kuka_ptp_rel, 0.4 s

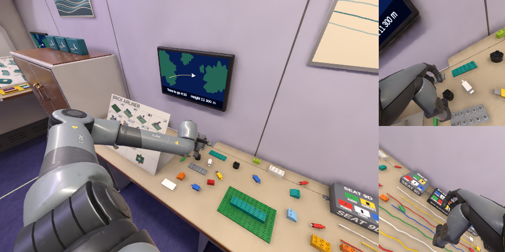R joints 24 84 -22 111 73 -58 24, 593 -376 982, 0 0 -100, 98 17 0, 26, tips 17 17 107, 27 75 108, 6 44 75, -13 41 67. L joints 16 90 -43 116 38 -50 80, 542 423 850, 1 -2 -100, -91 -41 0, 26, tips 17 -17 108, 27 -75 109, 6 -44 75, -13 -40 67. Torso joints 621. Base. Head 45 35. Camera 113 62 1394, 58 58 -57, 71 -71 0

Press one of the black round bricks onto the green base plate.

R: GRIP(25.9)
L: PTP_REL {A1 -0.57, A2 0.19, A3 -0.03, A4 -3.80, A5 1.15, A6 3.26, A7 -2.50}
L: GRIP(26.0)
